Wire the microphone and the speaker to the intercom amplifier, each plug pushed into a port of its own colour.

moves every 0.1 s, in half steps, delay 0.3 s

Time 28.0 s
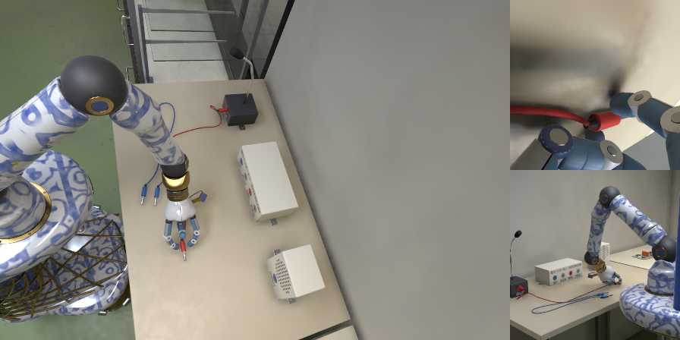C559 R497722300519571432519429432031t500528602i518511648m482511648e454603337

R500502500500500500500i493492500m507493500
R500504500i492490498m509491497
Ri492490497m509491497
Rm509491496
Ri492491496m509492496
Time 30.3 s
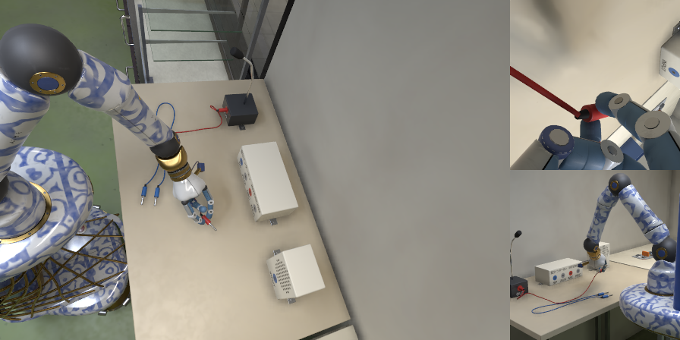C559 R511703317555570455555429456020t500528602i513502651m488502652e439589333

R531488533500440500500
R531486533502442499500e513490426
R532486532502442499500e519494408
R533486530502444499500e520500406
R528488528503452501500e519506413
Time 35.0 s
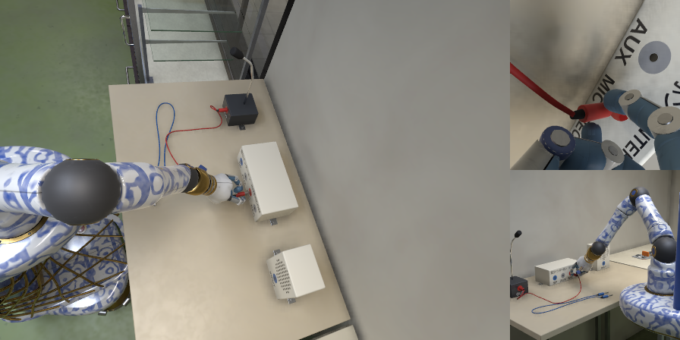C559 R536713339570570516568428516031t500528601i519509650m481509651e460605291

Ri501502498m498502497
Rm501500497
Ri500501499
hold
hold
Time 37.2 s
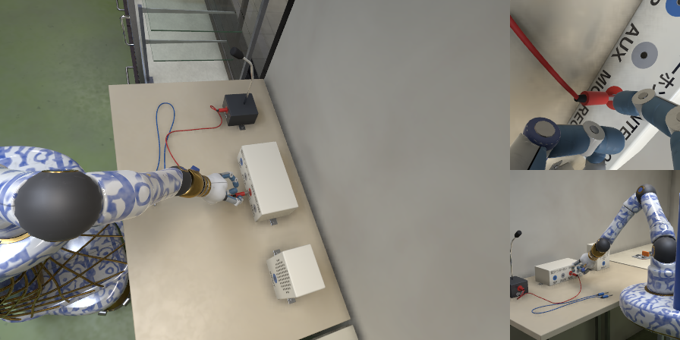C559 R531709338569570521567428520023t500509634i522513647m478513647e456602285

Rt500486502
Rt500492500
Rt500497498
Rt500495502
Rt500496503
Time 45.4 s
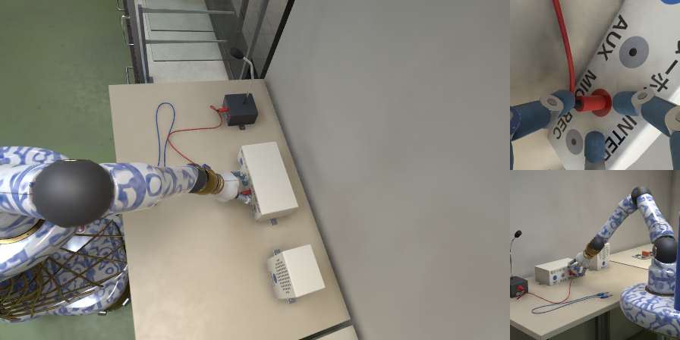C559 R539709340567572521569430521035t500474648i522512647m478512647e459604290

R522500506t500528486
R515498503t500527484
R504496500t500526484
R489486497t500523485
R474474492t500518489e479478487
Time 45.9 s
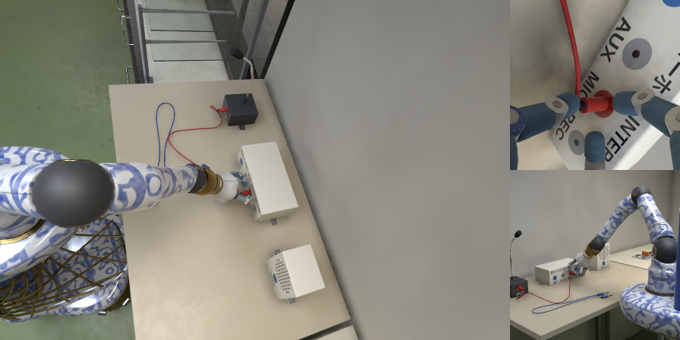C559 R538710340566572521569430521032t500478647i522512647m478512647e459604290

R462458490501502495500t500507497
R449454488501506497500t500486509
R449456492500514500500t500481511
R448458498500522500500t500486507
R445468504499534503500
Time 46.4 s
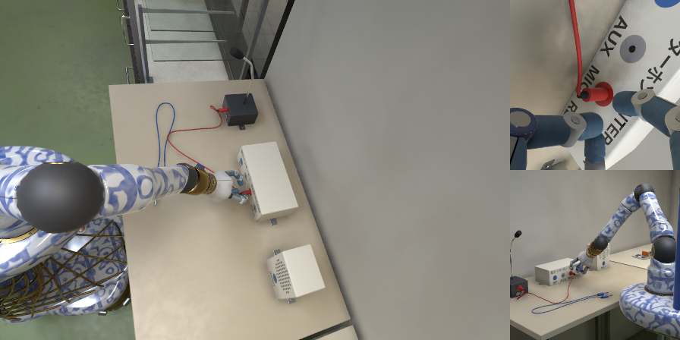C559 R532704338569569521566428519020t500495637i522512647m478512647e452597287

R441480506499544503500t500497501
R439496510499554503500
R439506510499560503500
R438512512499562503500
R436512513498564501500
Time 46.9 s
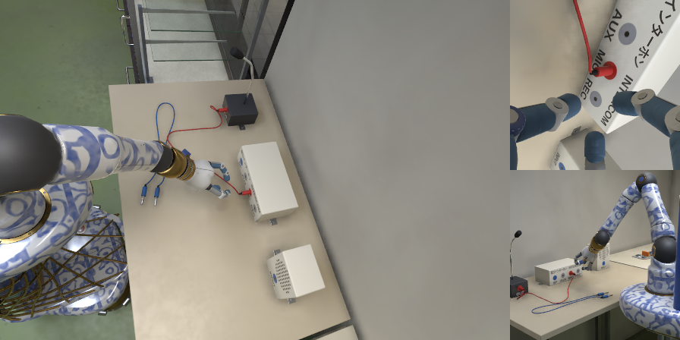C559 R517696337572569501569428499032t500478646i522512647m478512647e444587299

R435514512497564502500
R436518513498564504500
R438522512499564503500
R438524512499564503500
R440524511499564503500
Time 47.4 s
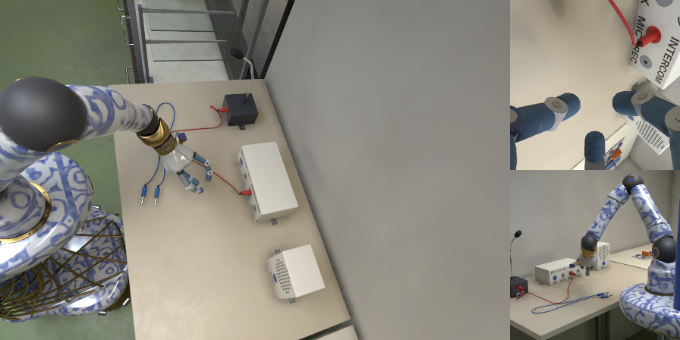C559 R501698339561570462559428463032t500478647i522512647m478512647e450592315

R441526510499562503500e531546538
R443526509499560503500e529544530
R445526508501558502500e526540525
R454520508500550500500e516528523
R464518505498540501500e493506536
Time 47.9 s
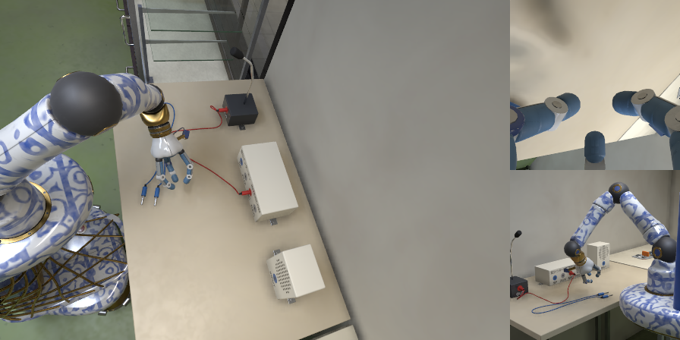C559 R484705341531570436530429436032t500478647i522512647m478512647e457603326

R474512503499528503500e479494540
R482506505500518500500e480490530
R492502502e489494513
hold
R500500500501500502500
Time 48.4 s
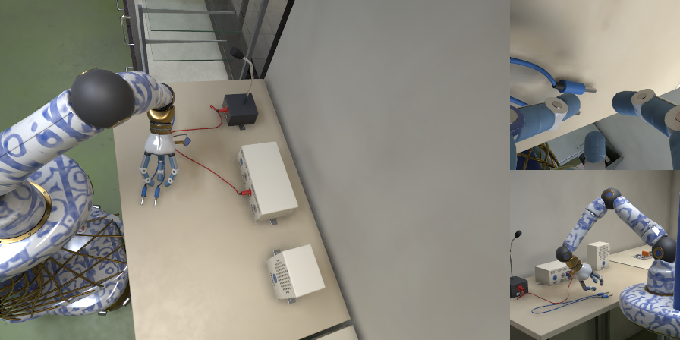C559 R473709342505570429505429430032t500478647i522512647m478512647e456605335

hold
hold
Rt500509500i503502500m497502500
Rt500523493
Rt500529483
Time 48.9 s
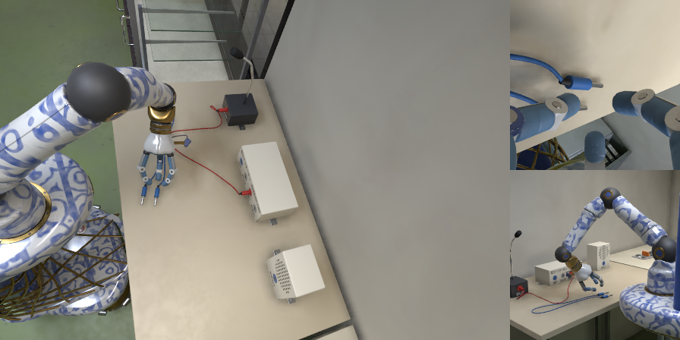C559 R473709342503571429503429429032t500478647i522512647m478512647e456605335

Rt500530476
Rt500525474
Rt500519479
Rt500513484
Rt500506487
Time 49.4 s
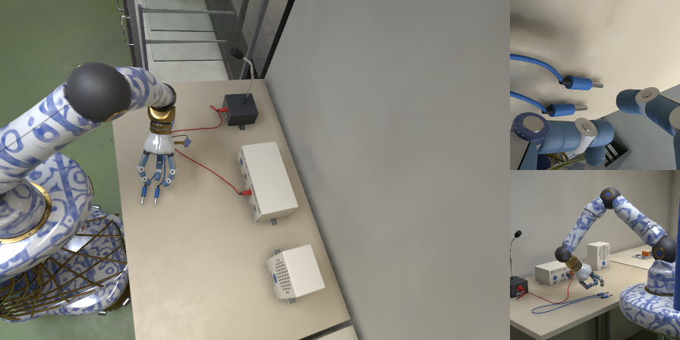C559 R473709342503571429503429429032t500515623i524514647m475514647e456605335

Rt500503491
Rt500500495
Rt500500496
Rt500499496
R499502498
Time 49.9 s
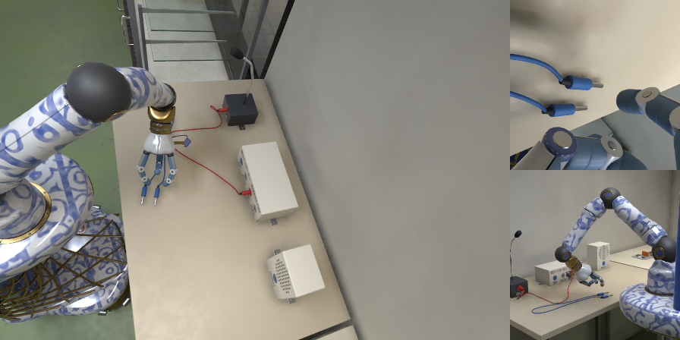C559 R473709342503571429503429429040t500528602i524514647m475514647e456605335

R501510497500502500500
R503522494499504498500e501508513
R505536493499506498500e499512526
R502544492502506499500e501518530
R501542495t500500501e502520524
R502534496e500518521
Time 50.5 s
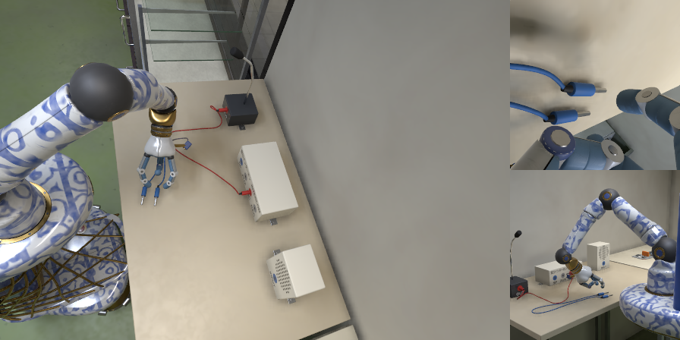C559 R473714341502570429501429430040t500527599i524514647m475514647e456607338

R501524497500500500500t500501502e500512516
R500514500t500501502
Rt500501502
hold
hold
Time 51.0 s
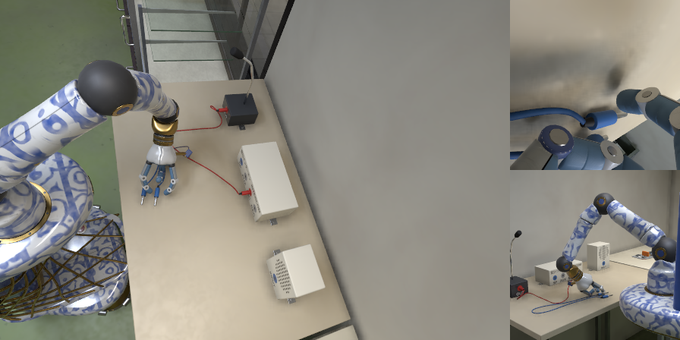C559 R474722340500570429500429430041t500528601i524514647m475514647e456611343

Ri492495502m508495502
hold
Ri492495501m508495501
Ri489494499m511494499
Ri489493498m511494498
Ri490493499m510493498
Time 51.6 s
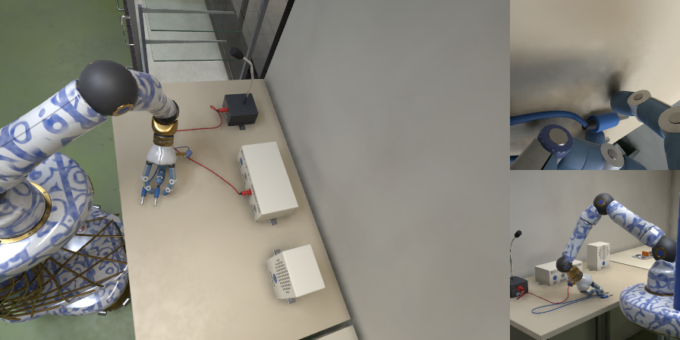C559 R474722340501571429500429429032t500529602i518511649m482511649e456611343

Ri490491497m511491497
Ri490490496m511491496
hold
Ri490491495
hold
